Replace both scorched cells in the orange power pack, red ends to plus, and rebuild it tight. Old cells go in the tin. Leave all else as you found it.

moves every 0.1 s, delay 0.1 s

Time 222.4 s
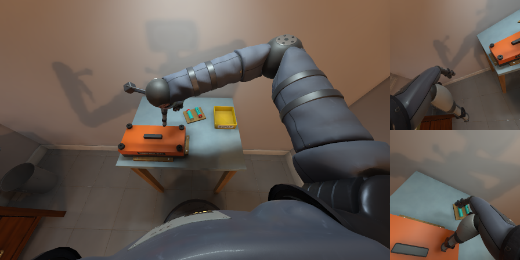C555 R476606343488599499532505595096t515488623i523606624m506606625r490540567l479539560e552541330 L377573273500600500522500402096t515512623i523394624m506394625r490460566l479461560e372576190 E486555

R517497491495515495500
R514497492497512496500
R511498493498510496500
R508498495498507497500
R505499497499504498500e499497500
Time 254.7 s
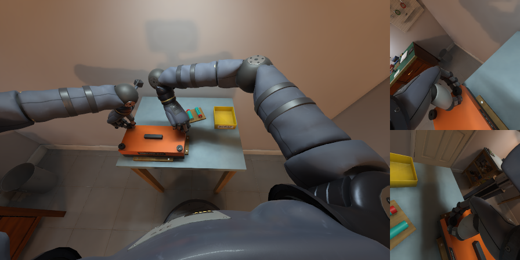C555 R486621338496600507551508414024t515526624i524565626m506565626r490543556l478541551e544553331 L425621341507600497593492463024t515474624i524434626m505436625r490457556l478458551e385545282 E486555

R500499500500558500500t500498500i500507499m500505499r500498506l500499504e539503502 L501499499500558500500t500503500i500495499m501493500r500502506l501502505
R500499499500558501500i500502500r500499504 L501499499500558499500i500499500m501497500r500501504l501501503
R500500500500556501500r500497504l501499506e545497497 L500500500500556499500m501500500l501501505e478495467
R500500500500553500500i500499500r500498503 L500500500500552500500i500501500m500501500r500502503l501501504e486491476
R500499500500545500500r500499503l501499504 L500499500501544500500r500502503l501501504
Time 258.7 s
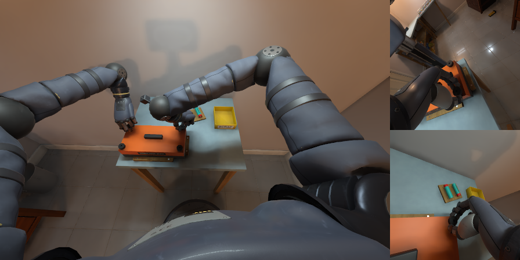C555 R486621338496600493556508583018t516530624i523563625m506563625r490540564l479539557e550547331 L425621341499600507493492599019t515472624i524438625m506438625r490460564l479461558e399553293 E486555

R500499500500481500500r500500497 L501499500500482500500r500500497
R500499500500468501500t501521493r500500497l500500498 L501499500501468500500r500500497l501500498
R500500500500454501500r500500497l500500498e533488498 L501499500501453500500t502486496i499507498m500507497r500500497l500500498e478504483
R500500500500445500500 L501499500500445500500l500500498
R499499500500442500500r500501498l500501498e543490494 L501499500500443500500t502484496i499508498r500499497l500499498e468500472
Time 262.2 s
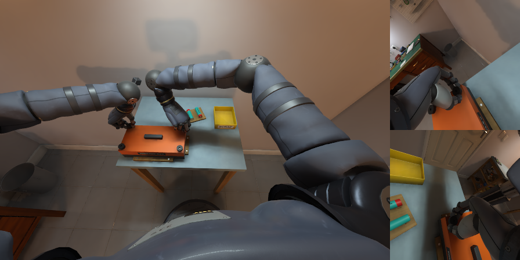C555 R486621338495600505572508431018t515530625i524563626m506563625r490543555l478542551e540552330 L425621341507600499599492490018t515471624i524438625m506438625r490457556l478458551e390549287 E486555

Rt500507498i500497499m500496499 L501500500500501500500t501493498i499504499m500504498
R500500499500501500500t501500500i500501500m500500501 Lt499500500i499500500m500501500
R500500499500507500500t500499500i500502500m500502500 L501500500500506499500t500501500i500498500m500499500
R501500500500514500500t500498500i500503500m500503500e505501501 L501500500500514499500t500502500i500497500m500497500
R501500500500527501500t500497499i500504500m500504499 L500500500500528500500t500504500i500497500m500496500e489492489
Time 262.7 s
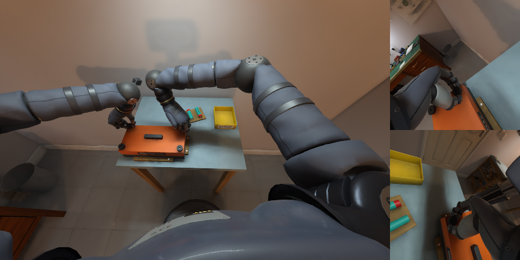C555 R486621338495600506567507426022t516528625i524565625m506565626r490543555l478542551e541553330 L425621341508600499598492483022t515472624i524436626m506436626r490457556l478458551e389548286 E486555

R500500500500544501500t500493500i500507500m500506500r500499502l500499501e522503503 L500500500500544500500t500506500i500493500m500493500r500501502l500501501
R500500500500555500500t500495500i500505500r500498506l501497503 L501499500500555500500t500504500r500503504l501503503
R500499500500559500500r500499504l500499504e539502502 L501499500500558500500r500501505l500501504
R500499499500558500500r500499503l500499503 L500500500500558500500r500501503l500501503
R500499500500555500500r500499505l501499505e544497497 L500500500500556499500r500500502l501500505e478495467
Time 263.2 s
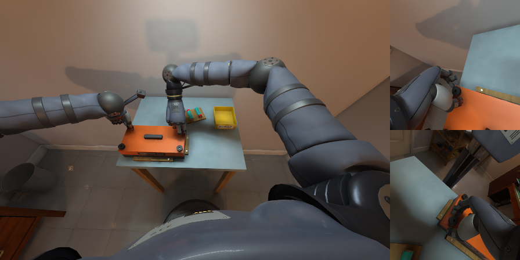C555 R486621338502600508485508402034t515522624i524571625m506571625r490541560l478540554e558554331 L425621341504600492549492413034t515477624i524429626m506428626r490459560l478460554e376545271 E486555

R500500500500551501500 L500500499501551499500r500500502e485491474
R500500500500544501500r500500504l501500504 L500499500501543499500r500500502l501500504
R500500500500537501500e527491495 L500499500500537500500r500500502l500500502e496498492
R500500501500534500500 L499499501500534500500r500500502e498497496
R500499501500534500500e517481495 L499500500501534499500r500500502
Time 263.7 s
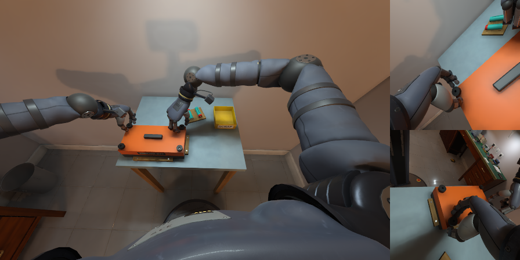C555 R486621338507600504416508446034t515522624i524571625m506571625r490540566l479539560e574550328 L425620341497600492467491406035t515478624i524429626m506428626r490459564l479461559e371542264 E486555

R500500500500533501500e512477495 L499500500501533499500e500503501
R500500499500532501500 L500500500500533500500r500501501
R500499500500532500500 L501500500500533500500r500501501
R500499501500530500500 L501501499500531500500
R500500500500529500500e494475497 L500500499500529500500
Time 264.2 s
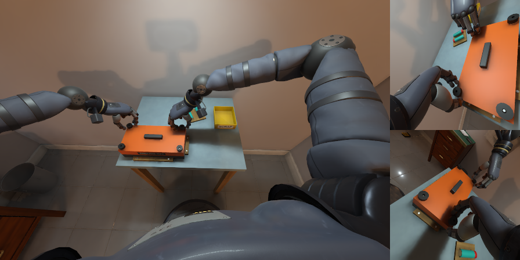C555 R486620338508600500400508503034t515522624i524571625m506571625r490540566l479539560e577536326 L425620341494600495419492441035t515478624i524429626m506428626r490460566l479461560e372547266 E486555

R500500499499528500500e495490499 L500500499500528500500
R500500499499529500500 L500500500500529500500
R500500501500533500500 L500500500500533500500
R500500501501537500500e498505503 L501500500500536500500e515506522
R500500501500540500500e490513505 L500500500500539500500
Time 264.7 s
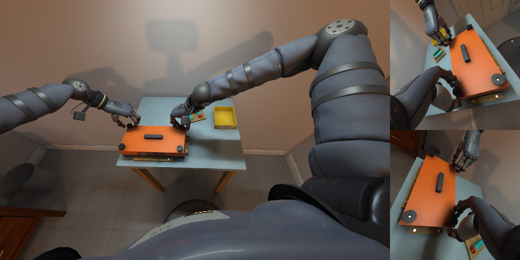C555 R486621338507600495417508556034t515522624i524571625m506571625r490540566l479539560e575535326 L425621341492600499400492494035t515478624i524429626m506428626r490460566l479461560e377553274 E486555

R499499501500547500500 L499500500500547500500
R500500501500555500500e467511508 L500501499500554500500e531504531
R500500500500558500500 L500501499500558501500
R500500500500559499500e455509506 L499500500501559501500e531497528
R501500499500559499500 L499500499500559500500
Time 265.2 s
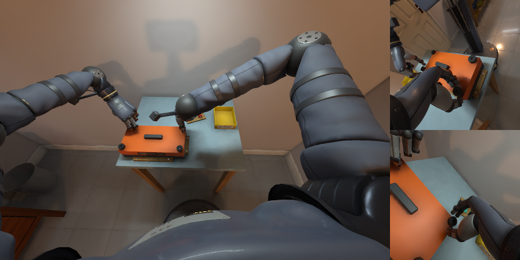C555 R486621338499600492497508600034t515522624i524571625m506571625r490540566l479539560e559541330 L425621341495600506437492577035t515478624i524429626m506428626r490460566l479461560e393554289 E486555

R501500499500555499500e461512501 L499500499500555501500e523494517
R500500499500535499500 L500500500500535501500
L500499500500513501500
R500500499499502500500
hold
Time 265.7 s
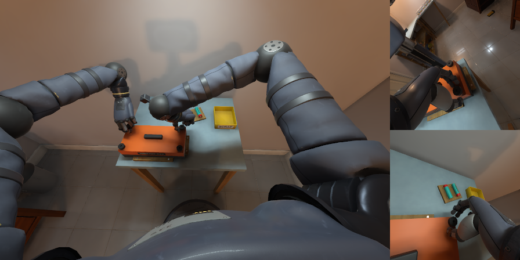C555 R486620338495600494558508581034t515522624i524571625m506571625r490540566l479539560e548545331 L425620341500600508496492600035t515478624i524429626m506428626r490460566l479461560e399552293 E486555

R500500500500500500500t500505500i500496500m500495500 Lt500496500i499505500m500505500
Ri500495500 Lt500495500i499506500m500506500
Rt500505500i500495500m500494500 Li500506500m500506500
Rt500505500i500495500m500494500 L500500500500499500500t500496500i500506500m500506500
R500500500500499500500i500495500m500494500 Lt500496500i500506500m500506500
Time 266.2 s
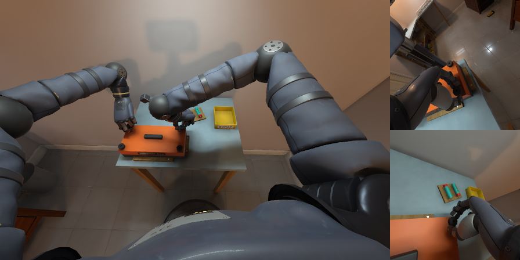C555 R486620338495600494558508581024t515527625i524566625m506565626r490540566l479539560e548545331 L425621341500600508496492600023t515473624i524435626m506435626r490460566l479461560e399552294 E486555

Rt500499500i500495500m500494500 Lt500496500i500502499m500506499
Rm500500499 Lt500496499i499504499m500503499
Rt500510498i499497499m500496498r500500499l500500499 L500500501500499500500t501488497i499507498m500505497r500499498l500500498
R500501499500499500500t501519494i499494497m500492496r500500497l500500497 Lt502482494i498510497m500508496r500500497l501500497
R500500499500497500500t501521493i498492497m500491496 L500500500500498500500m500509496r500500497
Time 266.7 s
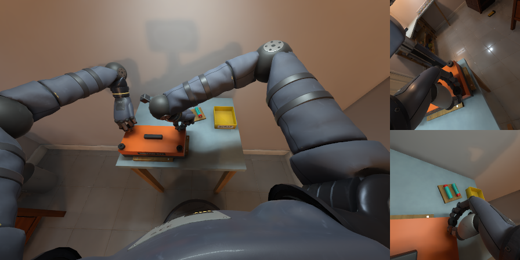C555 R486620338495600494557508582019t515528625i524562626m506562626r490540565l479539559e548545331 L425621341500600508494492600019t515471624i524437626m506437626r490460565l478461558e399552294 E486555

R500500500500494500500t501516495i499493498m499492497r500500497l501500497 L500500500500495500500t502482494i498512496m500510496r500500497l501499497
R500500500500487500500t501515496m499492497r500500497 L500500500500486500500r500500497
R500500500500477500500l501501498 L500500500500476500500t502482494r500500497l500500498
R500500501500462500500t501516495i498492497r500500497l500501498e526490499 L500500500500462500500t502481494m499510496r500500497l500500498e486502488
R499500501499449500500 L501500500501449500500m499511496l500500498
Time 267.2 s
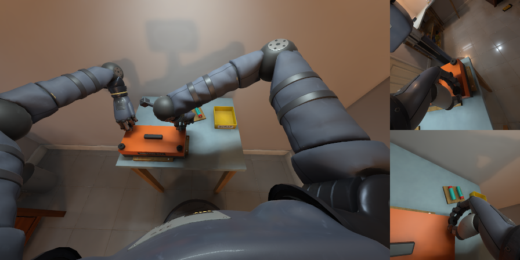C555 R486620338498600493532508594018t516529624i524563625m506562625r490540561l479540555e555542331 L425621341497600507467493594017t514470624i524438625m506438625r490460560l479460554e395554291 E486555

R500500500500443500500t500518495m500492497r500501497l500500498e542489495 L501499501501443500500t504479493i498512496r500499497l500499498e470500474
R500500499500442501500t500520493i499491497m500491496l500501498 L500499501500443500500l500499498
R500500499500445501500t500522493i499489497r500501498l500501498e537492492 L500500501500446500500e469497469
R500500499499448501500 L500500500500448500500r499499499l500499499
R500500499499456500500t500521493r500501499l500501499e512483494 L500499500500456499500
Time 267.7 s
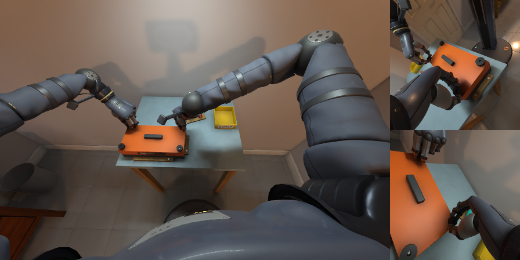C555 R486620338505600494436508576017t516530624i524563625m506562625r490541557l478541552e574537327 L425621341492600501403491521017t515470624i525438625m506439625r490459557l478459551e379553276 E486555

R500500499500466500500m500490496 L500499500500466499500
R500500500500471500500e498485497 L500499500501471500500r500498499
R500500500499473501500r499501499e498491498 L500499500501472500500e490490484
R500500500500473501500e504506500 L500499500500472500500
R500500500500472500500e509525503 L500500500500472500500
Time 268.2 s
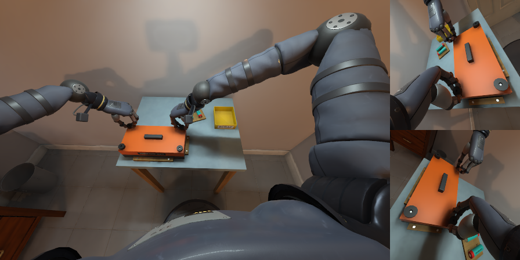C555 R486620338508600498404508526017t516530624i524563625m506562625r490542556l478542551e575532326 L425621341493600497409492460017t514470624i525439625m506439625r490457556l478458551e373549267 E486555

R500500500500471500500 L501500500500472500500e497483493
R500500499500471500500 L501499500500472500500
R500500499500471500500 L500499500500472500500e502477498
R500500500500469500500 L500500499500470500500e503482500
R501500499500468500500 L501500499499469500500e500497499
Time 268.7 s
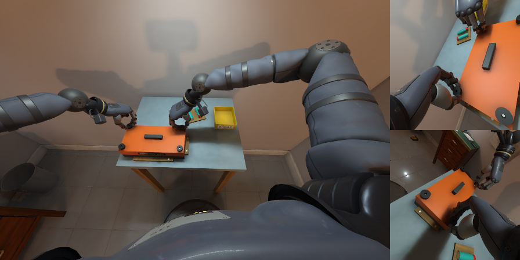C555 R486620338508600502404508473017t516530624i524562625m506561625r490542556l478542551e576546327 L425621341495600494441493420017t514470624i525439625m506439625r490457556l478458551e372539264 E486555

R501500499501468500500 L500500499499468500500e498509499
R500500499501466500500 L500500499500465500500t506479493
R501500500500462500500 L500500499500461500500
R501500500500458500500 L501500500499458500500
R501500500501452500500e463502504 L501500500499452500500
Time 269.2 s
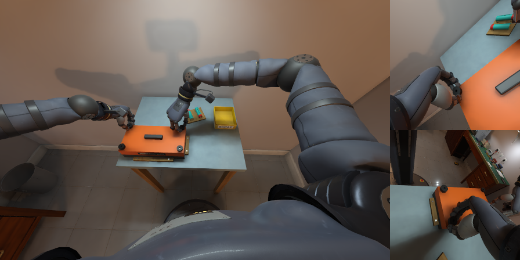C555 R486621338504600506440507420017t516530624i524563625m506562625r490542556l478542551e565554330 L425621341501600493501492400016t514470624i525439625m505439626r490457556l478458551e373542266 E486555

R501500500501446500500 L501500499499445501500
R501500500500443499500e456499501 L501500499499442501500e526502536
R501500500500442499500 L501500500499441501500
R501500500501442500500e465493498 L501499500499441501500e529506533
R501500501501444500500 L501500499499444500500
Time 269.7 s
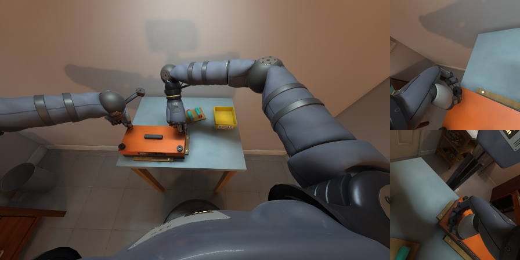C555 R486621338497600507537507407017t516530624i524563625m506561625r490542556l478542551e544553331 L425621341507600496586492449016t514470624i525439625m505439626r490457556l478458551e386545283 E486555

R501500501501463499500 L501500499499463500500
R500500500501486499500 L502500500499485501500
hold
L501500500
Rt500517495i498491497m500493497 Lt505483495i498510497m500508496
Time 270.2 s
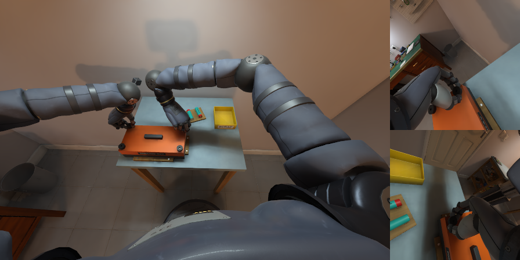C555 R486621338494600505572508431017t516530624i524563625m506561625r490542556l478542551e540552330 L425621341507600500599493490016t514470624i525439625m505439626r490457556l478458551e390547287 E486555

R501500500500501500500t500506498i499497499m500497499 L501500500499501499500t502493499i499504499m500503499
R501500500500503500500t500499500i500501500m500501500 L501500500499503499500t500501500i500499500m500499500
R500500500500509500500t500498500i500502500m500502500 L501500500499509500500t500502500i500498500m500498500
R500500500500518500500t500498500i500503500m500503500e506500501 L501500500499518500500t500503500i500497500m500497500e494494494
R500500500500534501500t500497500i500504500m500504500 L501500501500534500500t500504500i500497500m500496500
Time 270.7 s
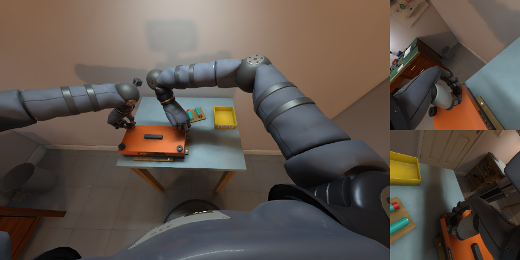C555 R486620338496600506562507422023t516527624i524565625m506564625r490542556l478542551e541552330 L425621341507600498597492476022t514473624i525436626m505436626r490457556l478458551e389546286 E486555

R500500500500550501500t500494500i500507500m500507500r500498503l500500502e526504504 L501500501500550499500t500506500i499492500m500491500r500501502l500500502e475492474
R500500499500557500500t500496500i500505500m500506500r500498506l501498505 L500500499500557500500t500504500i499494500r500502506l501502505
R500500499500558500500r500499505l501497504e541502502 L500499499500558500500m501496500r500502504l500501503e472496465
R500500500500557500500t499500500l501498504 L501500499500557500500t501500500r500503504l501502505
R500499500500555501500r500500502l500500503e543496496 L501500499500555500500r500502504e481493470
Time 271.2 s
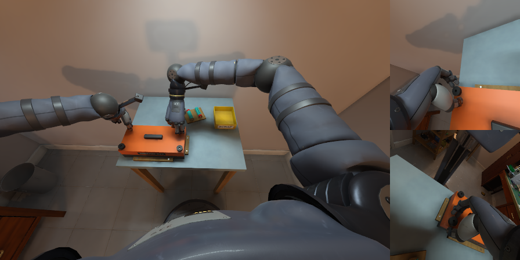C555 R486621338504600508467508406034t515522624i524571625m506571626r490541561l479539556e559553331 L425620341502600492531492405035t514478624i524429626m506428626r490460561l478460556e375543270 E486555

R500499500500548501500r500500502 L500500500500548499500e490489481
R500499500500539501500r500500502l500500502 L500499501500539499500r500500502l500500502
R500500500500534501500r500500502 L499499500500533499500r500499502
R500500500500533501500r500500502e520488495 L499500500501532500500e498500496
R499500500500532500500r500500502 L499500500501532500500
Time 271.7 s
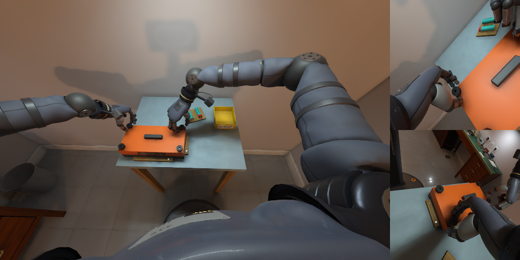C555 R486621338507600504412508454034t515522624i524571625m506571626r490541565l478539559e575549328 L425620341497600493459492409034t515477624i524429626m506428626r490460565l479461559e372540264 E486555

R500499500500531500500e509475496 L500500500500532500500e501506503
R500499500500531500500 L500500500500532500500
R500500501500531500500e498468496 L501499500500532500500
R500500500500529500500 L500500499500530500500
R500499500500527500500e493473496 L500500499500528499500
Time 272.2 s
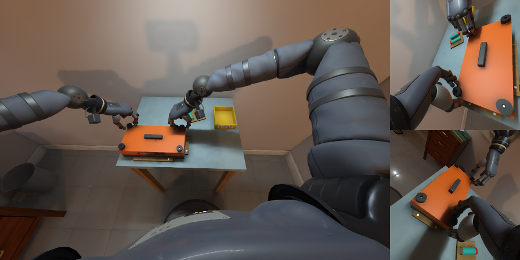C555 R486621338508600500401508509034t515522624i524571625m506571626r490540566l478539559e575534326 L425620341493600496416492446034t515477624i524429626m506428626r490460566l479461559e372546266 E486555

R500500499500527500500e499491498 L500501499500527500500
R500501499500528500500e506510501 L501500500500528500500
R501500501500532500500 L501500500500531500500
R501500502500536500500 L501500500500535500500e514506521
R499499501500539500500 L500500499500538500500
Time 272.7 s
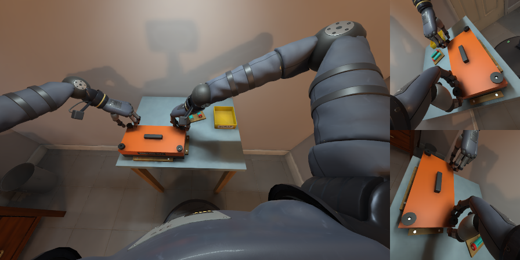C555 R486620338507600495421508560034t515522624i524571625m506571626r490540566l478539559e575536326 L425620341492600500400492500034t515477624i524429626m506428626r490460566l479461559e377551274 E486555

R499499500500546500500 L499500500500546500500
R500500501500554500500e469511508 L499501499500554501500e531503532
R500501501500559500500 L500500500500558501500
R500500500500560500500e454510506 L499500500500559500500e534498528
R500500499500559499500 L499500500500559500500
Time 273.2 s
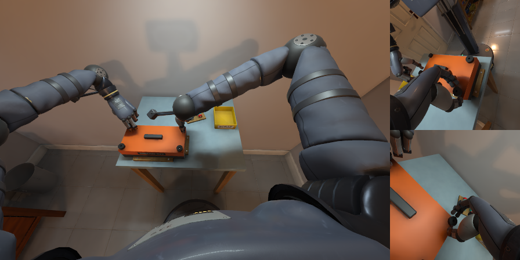C555 R486620338499600492507508599034t515522624i524571625m506571626r490541566l478539559e559542330 L425621341496600506444493583034t515477624i524429626m506428626r490460566l479461559e393553289 E486555

R500500499500556499500e459511501 L499499500501556501500e523493518
R501500498500537499500 L499500500500537501500
R501500499500515499500 L500500500500515501500
hold
hold
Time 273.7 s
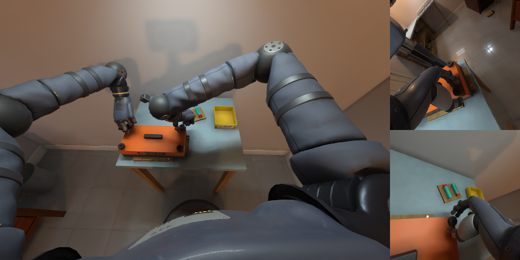C555 R486620338496600494558508581034t515522624i524571625m506571626r490540566l478539559e548545331 L425620341500600508496492600034t515477624i524429626m506428626r490460566l479461559e399551294 E486555

Rt500504500i500496500m500496500 Lt500497500i500505499m500504499
R499500500500499500500t500505500i500495500m500494500 L500500500500499500500t500495500i500507499m500506499
Rt500505500i500495500 Li500506500
Rt500505500i500494500m500494500 Lt500496500i500504500m500504500
Rt500504500i500495500m500494500 Lt500496500i500504500m500504500
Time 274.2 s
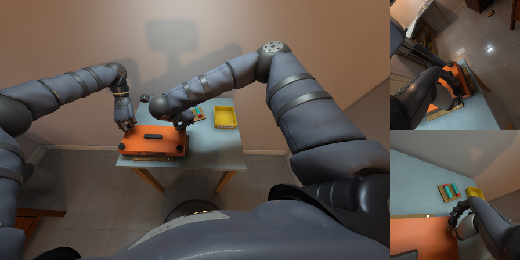C555 R486620338496600494558508581022t515528624i524565626m506565626r490540566l478539559e548545331 L425620341500600508496492600023t515473624i524435625m506434625r490460566l479461559e399551294 E486555

R501500500500499500500t500504500m500494500 L500500500500499500500t500496500i500501500m500504500
R500500499t501507498i499496499m500497498r500500499 Lt500501500m500504500
R500500499500499500500t501515495i499493497m500494496r500500497l501500498 L499500500500499500500m500504501
R500500499500497500500t502522492i498489496m499491495 L499500500500498500500t500495499i499503499m500501500
R500500500500494500500t502520493r500500497l501501497 L500500500500495500500t501486497i499507498m500504498r500500498l500500498
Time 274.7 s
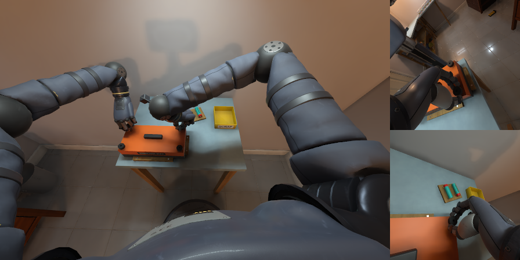C555 R486620338496600494555508583017t515531624i524564625m506563625r490540564l479540557e549545331 L425620341500600508493492599020t515472624i524436626m506438626r490460566l479461559e399551294 E486555

R500499500500487500500i498488496m499490496r500500497 L500500500500486500500t502480494i498510497m500507496r500500497l501500497
R500499500500477500500m500490496l500500498 L500500500500476500500t502485496i499508498r500500497
R500499500500462500500t501519493r500500497l500500498e525489499 L500499499500462500500r500500497l501499498e485502488
R500499500499449500500 L501499499500449500500t503485496i499509498m499507497r500500497l501500498
R499498500499443500500t500520493r500501497l500501498e543489495 L500499500500443500500t503483495r500500497l500500498e471500474
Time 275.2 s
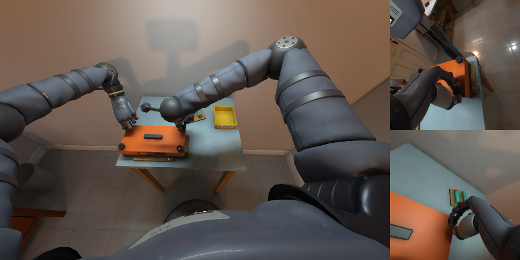C555 R486621338500600492503508600017t516531624i524563625m506562625r490540560l479540554e560542330 L425620341495600506441492580018t514470624i524437625m506438625r490460561l479460555e392553289 E486555

R499498499500443501500 L500499500500443500500t504480494i498509497m499508497r500500497l500500498
R499498499500445501500i498489497r500501498l500501498e538492492 L500498500501445500500t504479493i498510496m500509496l500500498e468496467
R500498499500448501500 L500498500501448500500i498511496r500499498l500499498
R500498499500456501500e514481493 L500498499501456499500l500499498e477492471
R500498499500465501500r500501499l500500499 L501498499501464499500r499499498
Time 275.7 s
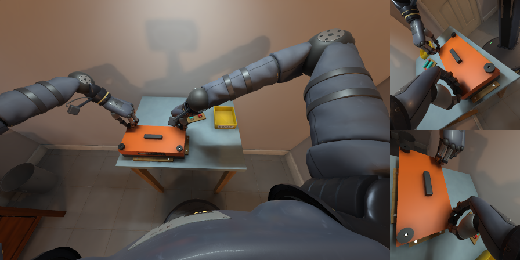C555 R486620338507600496419508558017t516531624i524563626m506562625r490541557l478542552e576536326 L425620341492600499400492497017t514470624i524437625m507438625r490459558l479459552e377551273 E486555

R500498499499470500500 L501498499501469500500
R500498499500471500500 L501498499500471500500
R500498499500471501500e506513501 L501498499500471500500t505479493r500498499l500499499e492487487
R500498499500470500500 L501498499501471500500
R500498499500470500500 L501498499501471500500e497478491
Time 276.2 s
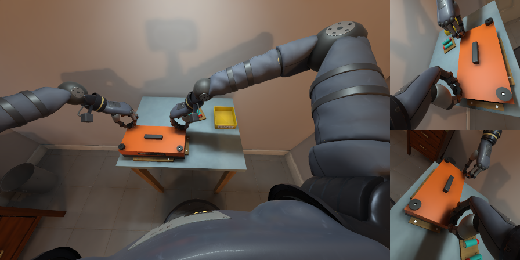C555 R486621338508600499401508507017t516531624i524563626m506562625r490542556l478542551e578537326 L425621341493600495417492444017t514470624i524437625m507438625r490458556l478458551e372546265 E486555

R500498499500470500500 L501498499500471500500
R500498499500469500500 L501498499500470500500
R500498499500469500500 L501498499500470500500e502484499
R501498499500469501500 L501498499500470500500e500497499
R501499498501468500500 L502499499500469501500e497514499
